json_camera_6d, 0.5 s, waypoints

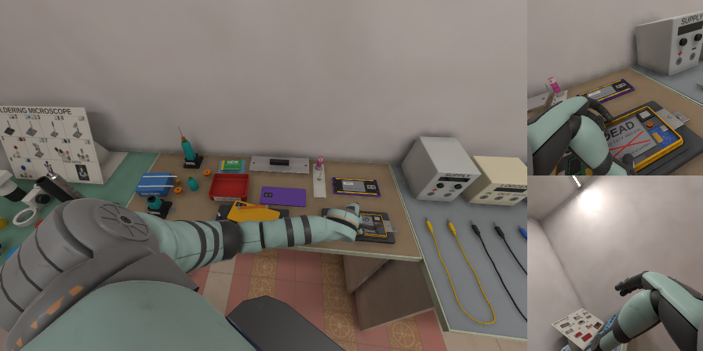R 497 390 290, 55 -70 46, 74 15 -65, 81, tips 13 -10 103, 18 89 104, 3 90 105. L 311 148 682, 57 58 58, -12 76 -64, 36, tips 12 -6 94, 13 -73 95, 5 -37 62. Base. Head 37 45. Camera 658, -5 -65 -76
{"right": {"position": [0.497, 0.390, 0.290], "rotation": [-0.386, -0.697, -0.604, 0.741, 0.155, -0.653], "gripper": 0.081, "thumb": [0.013, -0.010, 0.103], "index": [0.018, 0.089, 0.104], "middle": [0.003, 0.090, 0.105]}, "left": {"position": [0.311, 0.148, 0.682], "rotation": [0.812, -0.298, -0.501, -0.118, 0.758, -0.642], "gripper": 0.036, "thumb": [0.012, -0.006, 0.094], "index": [0.013, -0.073, 0.095], "middle": [0.005, -0.037, 0.062]}, "base": [0.000, 0.000, 0.000], "head": [0.646, 0.794]}

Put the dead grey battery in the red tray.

{"right": {"position": [0.496, 0.391, 0.290], "rotation": [-0.387, -0.697, -0.604, 0.741, 0.155, -0.653], "gripper": 0.081, "thumb": [0.013, -0.010, 0.103], "index": [0.018, 0.089, 0.104], "middle": [0.003, 0.090, 0.105]}, "left": {"position": [0.311, 0.158, 0.694], "rotation": [0.812, -0.292, -0.506, -0.127, 0.757, -0.641], "gripper": 0.036, "thumb": [0.013, -0.005, 0.095], "index": [0.013, -0.072, 0.096], "middle": [0.005, -0.037, 0.062]}, "base": [0.000, 0.000, 0.000], "head": [0.644, 0.793]}
